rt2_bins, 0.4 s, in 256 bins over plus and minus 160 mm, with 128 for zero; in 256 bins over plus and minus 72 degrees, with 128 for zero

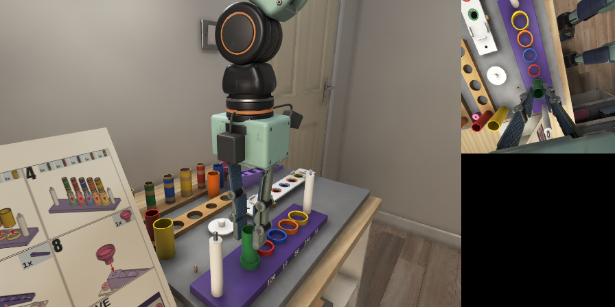R 406 135 101, -1 -1 -100, -100 -1 1, 25. Base. Camera 193 414 345, 64 -70 -32, -74 -67 -1

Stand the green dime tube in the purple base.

0 128 128 127 128 128 128 215 128 128 128
